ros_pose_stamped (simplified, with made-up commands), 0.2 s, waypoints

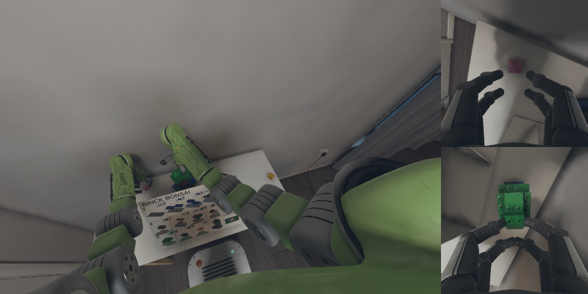R 543 47 187, 0 1 -100, 92 39 0, 25, tips 18 -19 146, 18 21 146, -18 5 141, -18 -5 141. L 562 295 58, 0 0 -100, 34 -94 0, 38, tips 18 27 147, 18 -27 147, -18 -27 147, -18 27 147. Base. Camera 105 -19 909, 57 -17 -81, -29 -96 0
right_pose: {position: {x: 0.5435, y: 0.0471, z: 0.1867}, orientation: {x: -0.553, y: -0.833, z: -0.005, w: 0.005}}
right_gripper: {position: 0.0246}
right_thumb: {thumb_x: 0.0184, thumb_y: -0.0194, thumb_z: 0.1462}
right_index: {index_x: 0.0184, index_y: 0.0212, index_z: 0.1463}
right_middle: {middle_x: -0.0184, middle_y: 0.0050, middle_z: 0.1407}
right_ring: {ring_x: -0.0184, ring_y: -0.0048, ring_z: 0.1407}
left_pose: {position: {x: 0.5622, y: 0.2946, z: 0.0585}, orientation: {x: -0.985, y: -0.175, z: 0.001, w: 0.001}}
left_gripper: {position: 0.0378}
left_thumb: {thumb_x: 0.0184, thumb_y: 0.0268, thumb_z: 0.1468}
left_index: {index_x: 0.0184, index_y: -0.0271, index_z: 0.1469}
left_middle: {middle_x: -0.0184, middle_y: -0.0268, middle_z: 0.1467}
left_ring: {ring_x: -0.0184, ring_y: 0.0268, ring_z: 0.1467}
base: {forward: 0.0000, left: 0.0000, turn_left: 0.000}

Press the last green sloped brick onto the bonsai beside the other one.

right_pose: {position: {x: 0.5435, y: 0.0475, z: 0.1818}, orientation: {x: -0.553, y: -0.833, z: -0.006, w: 0.005}}
right_gripper: {position: 0.0100}
right_thumb: {thumb_x: 0.0184, thumb_y: 0.0107, thumb_z: 0.1312}
right_index: {index_x: 0.0184, index_y: -0.0217, index_z: 0.1214}
right_middle: {middle_x: -0.0184, middle_y: -0.0194, middle_z: 0.1247}
right_ring: {ring_x: -0.0184, ring_y: 0.0194, ring_z: 0.1245}
left_pose: {position: {x: 0.5623, y: 0.2947, z: 0.0584}, orientation: {x: -0.985, y: -0.175, z: 0.001, w: 0.002}}
left_gripper: {position: 0.0382}
left_thumb: {thumb_x: 0.0184, thumb_y: 0.0270, thumb_z: 0.1468}
left_index: {index_x: 0.0184, index_y: -0.0271, index_z: 0.1471}
left_middle: {middle_x: -0.0184, middle_y: -0.0269, middle_z: 0.1469}
left_ring: {ring_x: -0.0184, ring_y: 0.0273, ring_z: 0.1469}
